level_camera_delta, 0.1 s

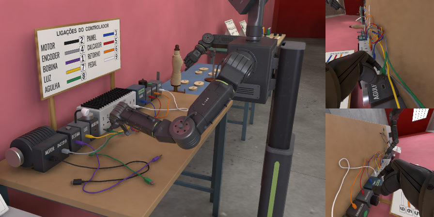R 146 428 1924, -55 82 17, -29 0 -96, 14, tips 12 21 104, 13 58 105, 6 36 62, -8 34 55, -18 33 50. L -221 595 1413, -65 70 29, -39 3 -92, 3, tips 13 -28 104, 13 -51 105, 5 -38 52, -8 -36 47, -18 -35 43. Base. Camera 652, 1 33 94, 100 -2 0

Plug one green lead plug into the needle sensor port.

R500500500500500500501t500500500i500499500m500500500r500500500l501500499 L493501502500500500497t501486495i502512495m500500500r500501500l500500499 B500500500
